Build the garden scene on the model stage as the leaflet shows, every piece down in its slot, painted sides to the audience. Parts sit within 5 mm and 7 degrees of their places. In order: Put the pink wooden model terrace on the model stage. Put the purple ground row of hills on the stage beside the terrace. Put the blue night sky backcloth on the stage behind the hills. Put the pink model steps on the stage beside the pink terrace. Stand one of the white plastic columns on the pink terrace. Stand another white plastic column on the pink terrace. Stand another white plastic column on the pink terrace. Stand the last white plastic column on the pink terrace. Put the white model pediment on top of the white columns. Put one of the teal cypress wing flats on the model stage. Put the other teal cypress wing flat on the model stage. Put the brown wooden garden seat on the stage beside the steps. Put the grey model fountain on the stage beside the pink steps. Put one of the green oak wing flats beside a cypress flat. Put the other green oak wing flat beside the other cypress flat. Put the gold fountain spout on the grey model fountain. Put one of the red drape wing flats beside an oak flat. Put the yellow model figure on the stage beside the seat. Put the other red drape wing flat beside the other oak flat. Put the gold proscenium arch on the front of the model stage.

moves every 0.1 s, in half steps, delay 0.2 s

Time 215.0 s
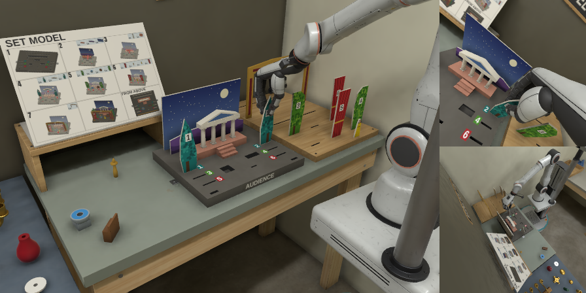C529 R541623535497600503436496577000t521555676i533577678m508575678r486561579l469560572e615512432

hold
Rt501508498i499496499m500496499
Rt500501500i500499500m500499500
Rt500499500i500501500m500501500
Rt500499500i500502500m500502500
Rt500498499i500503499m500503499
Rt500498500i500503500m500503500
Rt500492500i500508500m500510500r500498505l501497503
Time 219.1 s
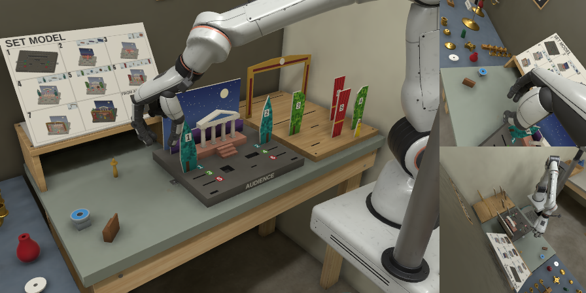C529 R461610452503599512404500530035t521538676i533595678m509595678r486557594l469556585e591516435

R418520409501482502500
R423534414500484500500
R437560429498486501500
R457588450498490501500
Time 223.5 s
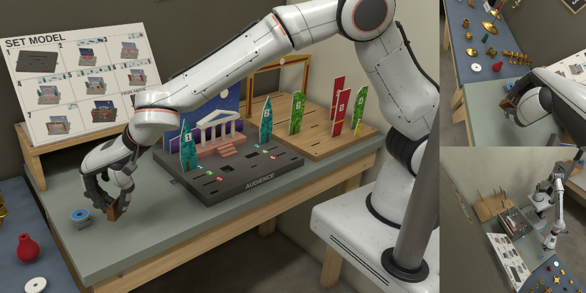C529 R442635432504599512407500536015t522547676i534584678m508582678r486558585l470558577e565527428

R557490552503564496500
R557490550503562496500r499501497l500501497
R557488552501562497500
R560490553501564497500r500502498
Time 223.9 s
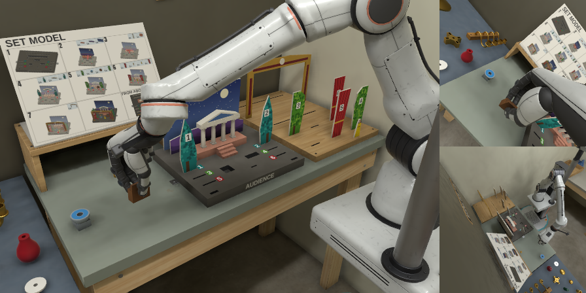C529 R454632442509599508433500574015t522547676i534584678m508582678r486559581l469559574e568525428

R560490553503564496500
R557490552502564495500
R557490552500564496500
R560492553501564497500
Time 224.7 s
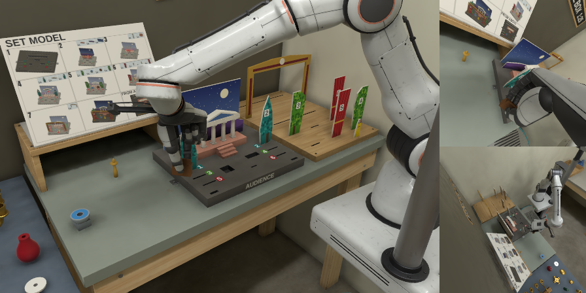C529 R480627462512599496522501597015t522547676i534584678m508582678r486560580l469560572e567526433

R562490552501562497500
R562490552500564496500
R562492552500564496500
R563492553501564497500
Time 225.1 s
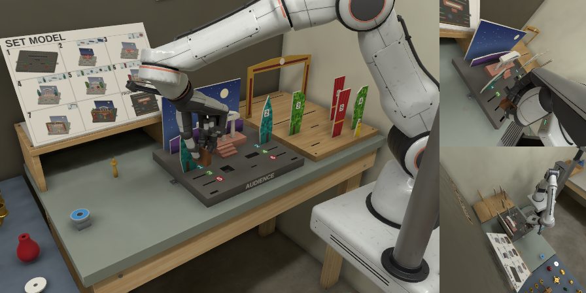C529 R492625473509599491565501576015t522547676i534584678m508582678r486560580l469560572e566526439

R560492553501564497500
R559494551498564496500
R557496552498564496500
R556498553501564497500
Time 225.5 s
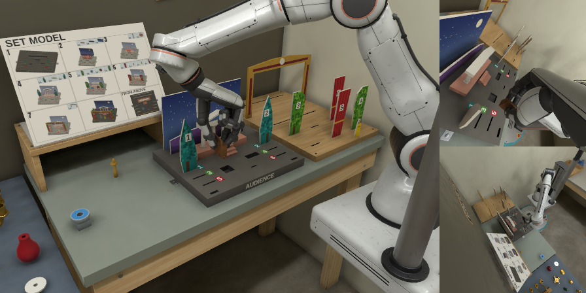C529 R505623483504599487593501538015t522547676i534584678m508582678r486560580l469560572e568526447

R551500553501562497500
R549502552499562498500
R547502553500564500500
R544504552500562500500
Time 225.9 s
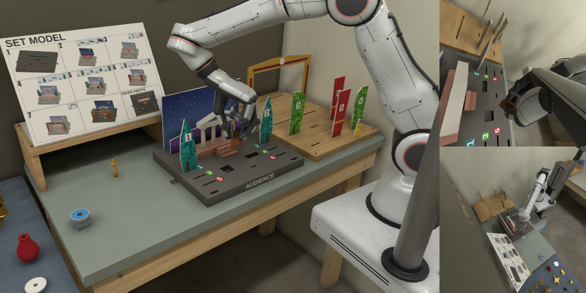C529 R515623494498599486600500490015t522547676i534584678m508582678r486560580l469560572e570527456

R542506553500562500500
R540512552500562500500
R540518552500562500500
R534538545500554500500
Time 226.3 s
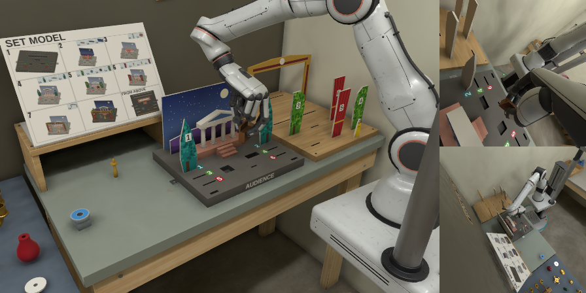C529 R524625506493599489584500445015t522547676i534584678m508582678r486560580l469560572e574528466

R526566534500540500500
R517576521501526502500
R509562509501512502500
R504534500
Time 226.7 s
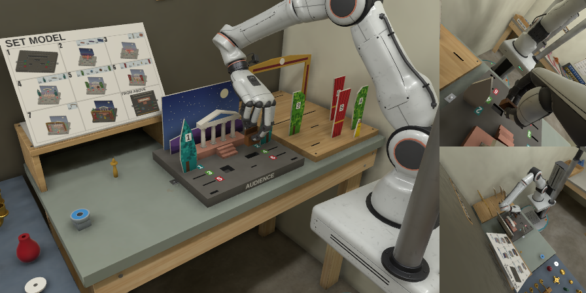C529 R529638514490599491562499421015t522547676i534584678m508582678r486560580l469560572e575532474

R501512497
hold
hold
hold
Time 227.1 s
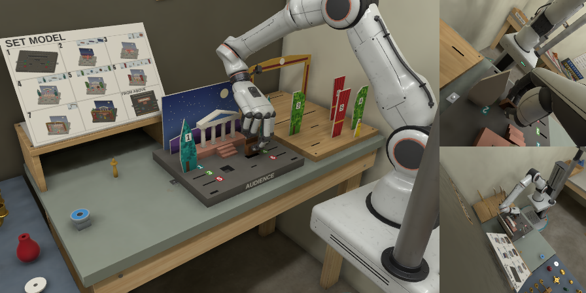C529 R529643514490599491561499421015t522547676i534584678m508582678r486560580l469560572e575533475

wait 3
R504500498
R504502498499498503500
hold
R501502497498496501500
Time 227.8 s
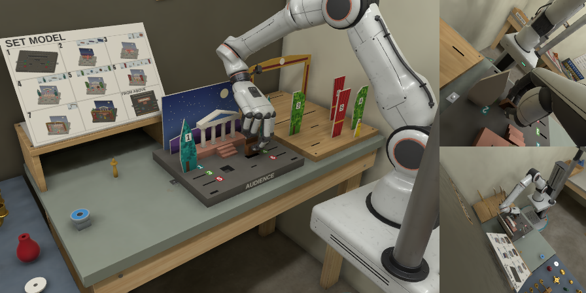C529 R529643514489599491561500421015t522547676i534584678m508582678r486560580l469560572e575533475

R503502496
R503502496498496501500
R504500498
R502502499
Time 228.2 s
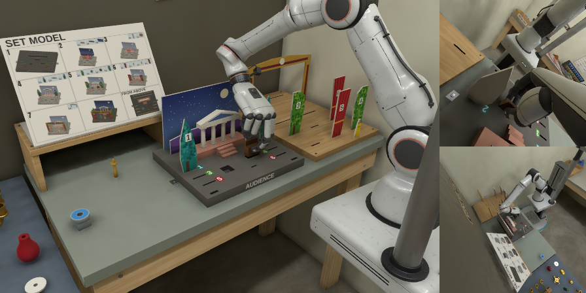C529 R529644513489599490563499423015t522547676i534584678m508582678r486560580l469560572e574533475

R502502499
R502502499
R502502499
R502502499
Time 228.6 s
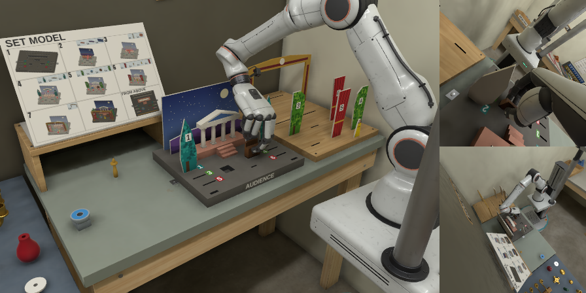C529 R529644513489599489564499423015t522547676i534584678m508582678r486560580l469560572e574534476

R502502499
hold
R504502498
R504504498
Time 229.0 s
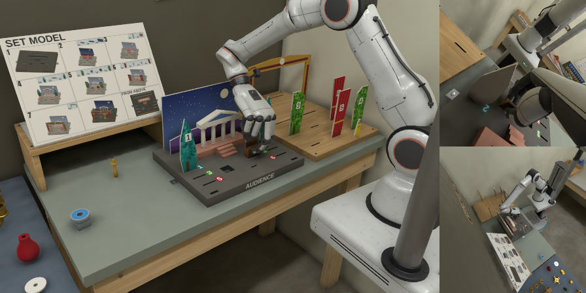C529 R529645513489599489564499423015t522547676i534584678m508582678r486560580l469560572e574534476

R502506499
R502506499
R502506499
R502506499
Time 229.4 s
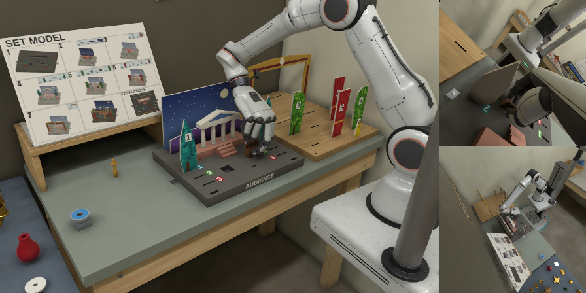C529 R529647513489599489564499423015t522547676i534584678m508582678r486560580l469560572e574534476

R503504501
hold
hold
R502498499
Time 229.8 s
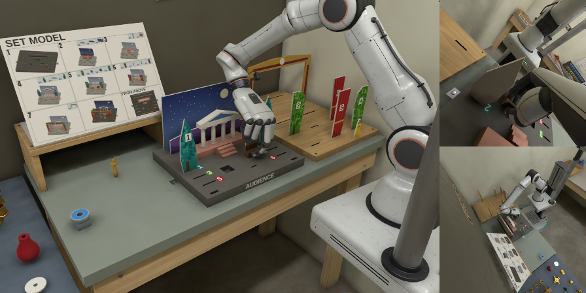C529 R529648513489599489564499423015t522547676i534584678m508582678r486560580l469560572e573535477

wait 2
Rt501509498i499496499m500495498
Rt499500500i500499500m500499500
Rt500499500i500501500m500501500
Rt500499500i500502500m500502500
Rt500499500i500503500m500502500
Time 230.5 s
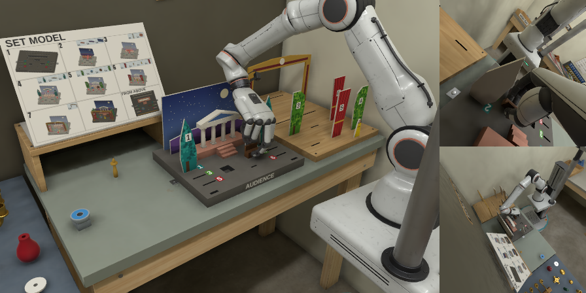C529 R529648513489599489564499423017t521545677i534585678m509583678r486560580l469560572e573535477

Rt500498500i500503500m500503500
Rt500492500i500508500m500511500r500500504l501498504
Rt500486500i500513500m500516500r500498505l500498504
Rt500483500i500517500m500518500r500496506l501497508
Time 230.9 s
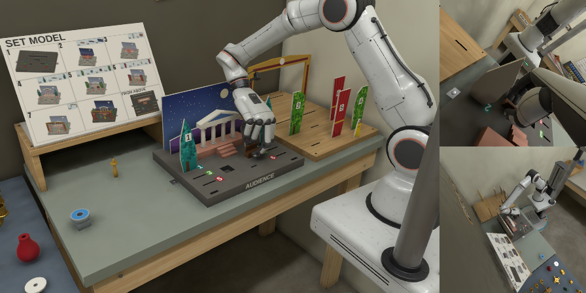C529 R529648513489599490564499423026t521542677i534590678m509589678r486560581l469559573e573535477

Ri500513500m500513500r500498508l500499505
Rt500494500l500500504
Rr500501505l500500502
Ri500501500r500500503l501500502
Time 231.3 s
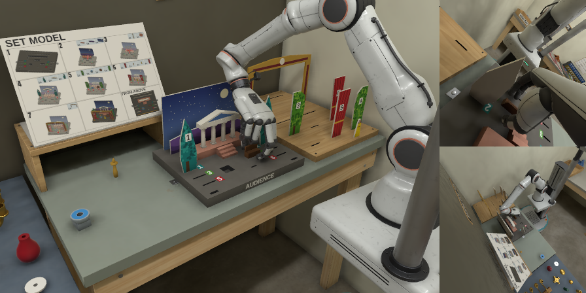C529 R529648513489599490564499423060t521526677i534607678m509607678r486557590l469557581e573535477

Rr500500503l501500502
Rl501500502
Rl500499502
hold
R502496499
R502482499l501500500
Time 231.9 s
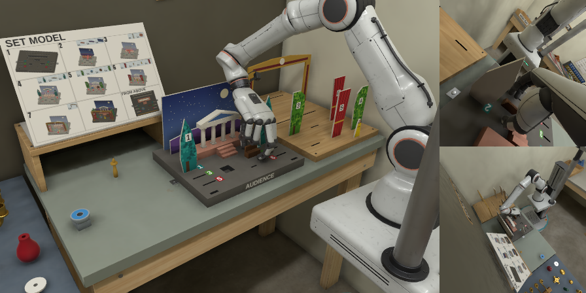C529 R529648513489599490564499423062t521525677i534608678m509608678r486557594l469556584e573535477

R502460499
R495448482501490502500
R484452454501470502500
R472468427503454501500
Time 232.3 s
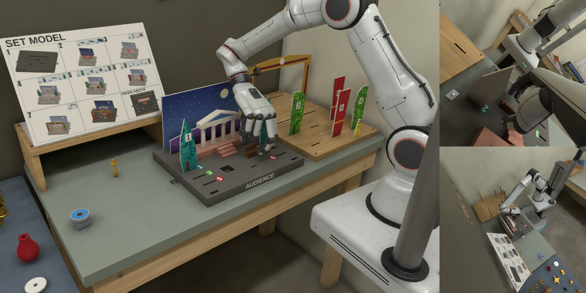C529 R528641512488599489566500425062t521525677i534608678m509608678r486557594l470556584e575532474

R464484411505444502500
R461494401504440503500
R461498401503438501500
R460498404503438501500
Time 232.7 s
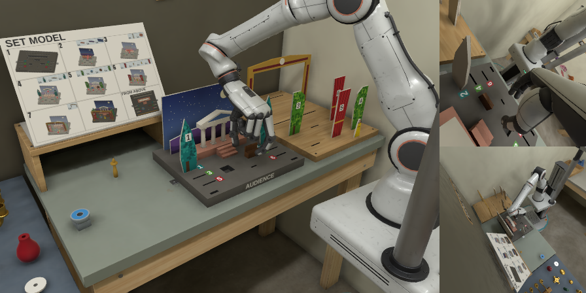C529 R521637494491599488590503456062t521525677i534608678m509608678r486557594l470556584e573527461

R457498405504438503500
R450498411502440504500
R443496419502440504500
R434496428504438503500
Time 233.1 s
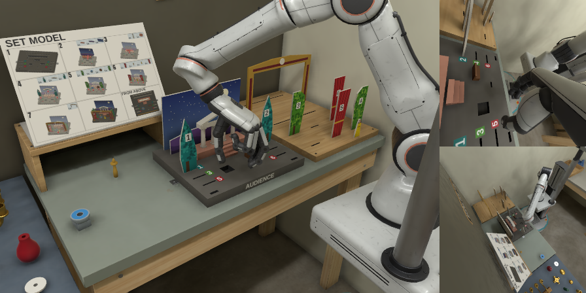C529 R511637474495599488600505502062t521525677i534608678m509608678r486557594l470556584e569526448

R429498435504438504500
R419500442503438505500
R411498453503440505500
R406498460503442505500
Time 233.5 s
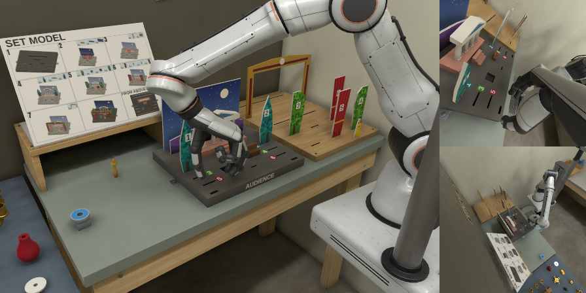C529 R495636460499599489587506548062t521525677i534608678m509608678r486557594l470556584e563528438

R400498466503440505500
R394498468503438505500
R395498470503440505500
R395496470504440507500
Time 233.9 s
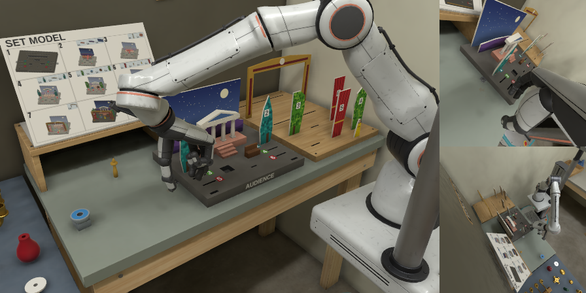C529 R473636452502600492556506582062t521525677i534608678m509608678r486557594l470556584e554535431

R393496471504438507500
R395496470502438508500
R395498470502440508500
R393496469503440510500
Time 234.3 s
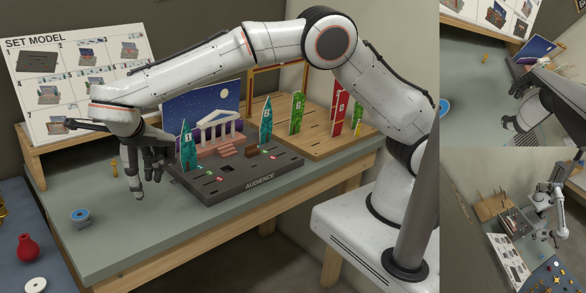C529 R450636445504600495513504599062t521525677i534608678m509608678r486557594l470556584e547543426

R393498471503438510500
R396502472502440508500
R399510473502442508500
R420526480502454508500
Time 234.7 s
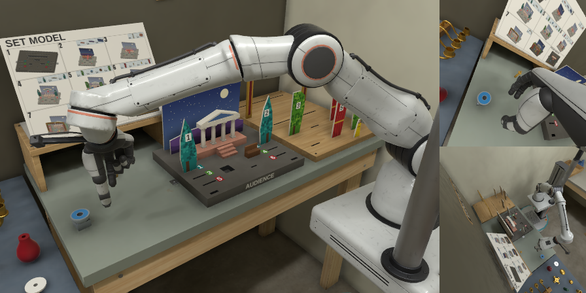C529 R427636439503600499467502594062t521525677i534608678m509608678r486557594l470556584e541551424

R458542492499476507500
R485538501
R498518505498500505500
hold
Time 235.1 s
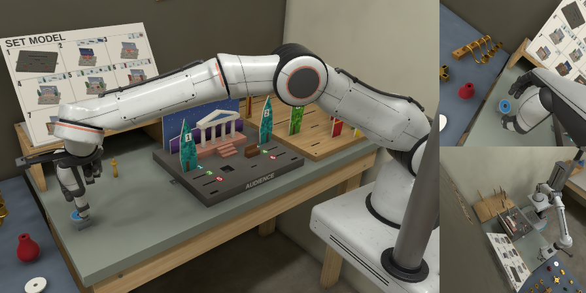C529 R415644435502600500447501585062t521525677i534608678m509608678r486557594l470556584e537558423

hold
hold
hold
hold
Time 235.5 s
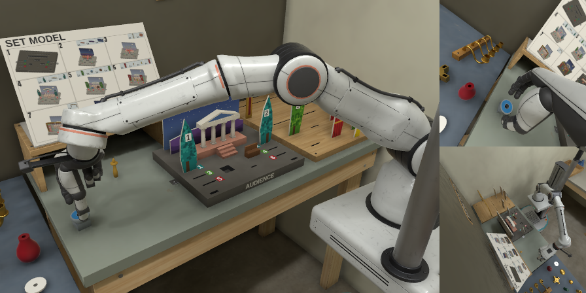C529 R415645436500600500447500585062t521525677i534608678m509608678r486557594l470556584e537557424

hold
hold
R501496502
hold
R503498501
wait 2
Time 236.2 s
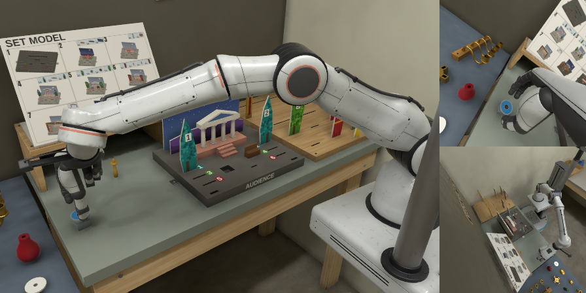C529 R415644436500600500447500585062t521525677i534608678m509608678r486557594l470556584e537557424

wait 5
R504514498500504500500
R504528498500508500500
R502532499500508500500
R502522499500506500500
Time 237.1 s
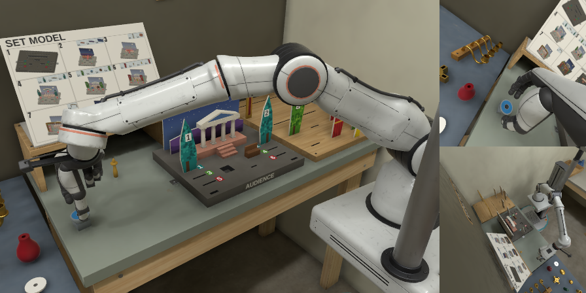C529 R415647436500600500449500586062t521525677i534608678m509608678r486557594l470556584e536559423

R504510498500504500500
hold
hold
hold
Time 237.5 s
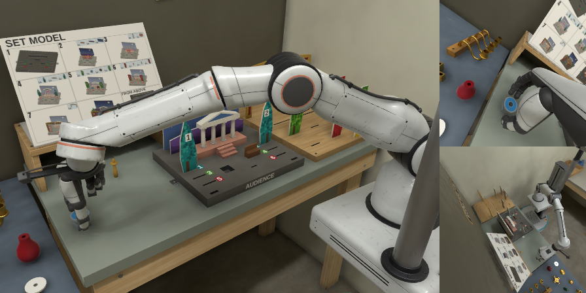C529 R415651436500600500453500588062t521525677i534608678m509608678r486557594l470556584e535562423

hold
Rt500505500i500495500m500495500
hold
Rt500505500i500495500m500495500
Rt500504500i500495500m500495500
Rt500504500i500495500m500495500
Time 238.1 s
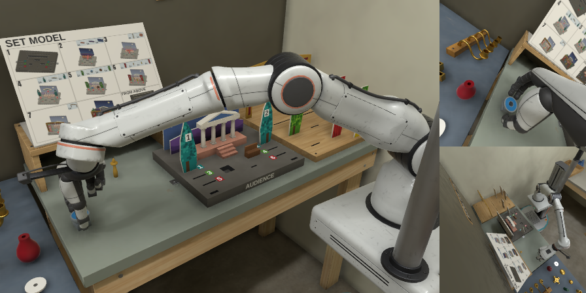C529 R415651436500600500452500588053t521529677i534603678m509603678r486557594l470556584e535562423

Rt500504500i500495500m500495500
Rt500504500i500495500m500495500
Rt500504500i500495500m500495500
Rt500499500i500499500m500494500
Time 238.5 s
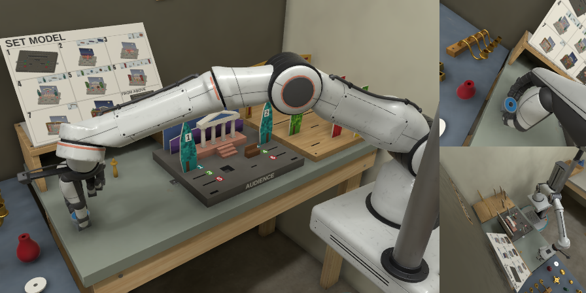C529 R415651436500600500452500588042t522534677i534597678m509597678r486557594l470556584e535562423

Rt500504499i500499499m500498499r500500499
Rt500512498i499496499m500496498r500500496l500500497
Rt501519496i499493498m500494497l501500496
R508484503t501514497i499494499m500495498r500500496
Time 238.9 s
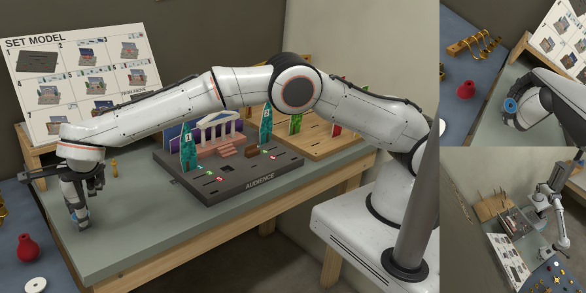C529 R415651436500600500452500588040t522534677i534595678m509594678r486557594l470556584e535562423

R516456505i499493499m500493498r500500496l501501496
R536446509t501514497i499492498m500492497r500500496
R565462514500498500500t501515497i499491498r500501496l500501497
R586482519t501517496i499491498m500491497r500501496l500501497
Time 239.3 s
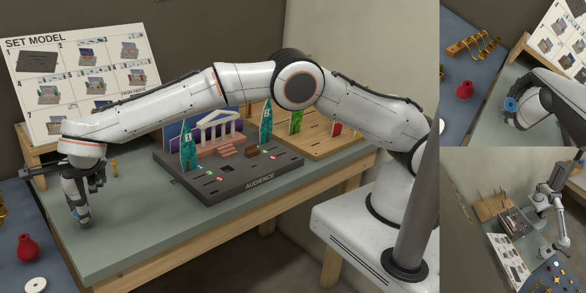C529 R417645437500600500452500588038t522536676i534595678m509595678r486557588l470556579e539555423

R599486524500496500500t501519496i499491498m500491497r499501496l500501497
R607488526499496498500r499501496l500501497
R617490528499498498500l500501497
R620492529499498498500r500502498l500501498
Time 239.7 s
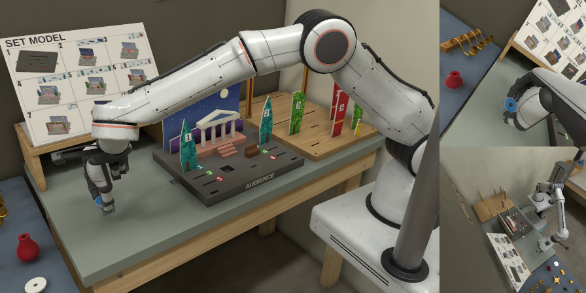C529 R436642441499600500450499587037t522536677i534595678m509595678r486558583l470558575e555535427

R620492529501496497500
R620492529
R621492531500498496500r499502498
R619492536498496496500
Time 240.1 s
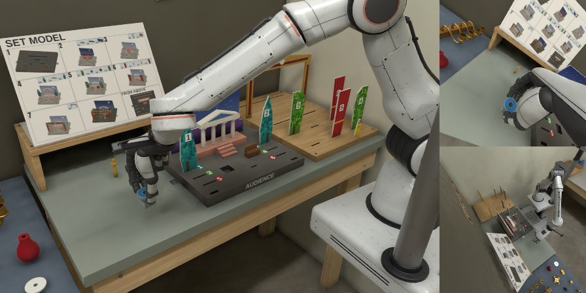C529 R462640447498600500448499585037t522536677i534595678m509595678r486560581l469559573e575521430

R610490550
R604488564501496497500
R592486579501496497500
R580484592501496497500
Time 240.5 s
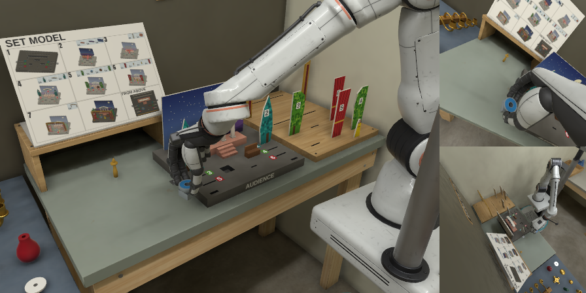C529 R486638455499600499445500584037t522536677i534595678m509595678r485561579l469559572e597514434

R563484603
R549484610502498499500
R535496605502498499500
R526512592502498499500
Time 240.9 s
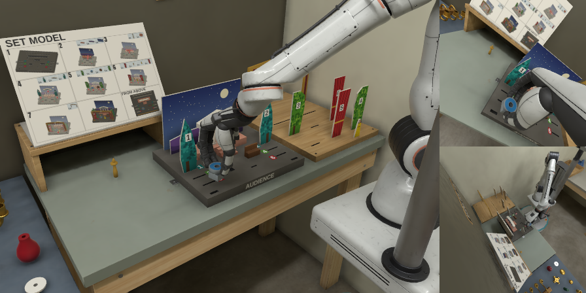C529 R503635476499600499443500582037t522536677i534595678m509595678r485561579l469559572e611513435

R516530563
R506536530
R501526506
R500510500
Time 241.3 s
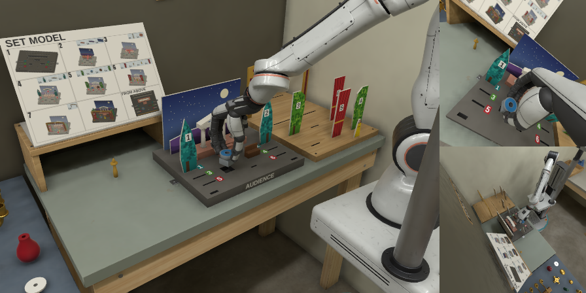C529 R508640492500600498441501581037t522536677i534595678m509595678r485561579l469559572e607513437

hold
hold
hold
hold
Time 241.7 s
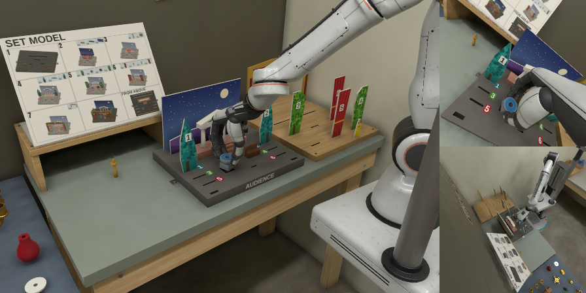C529 R508642492500600500442500581037t522536677i534595678m509595678r485561579l469559572e606513437

R501500502
hold
hold
hold
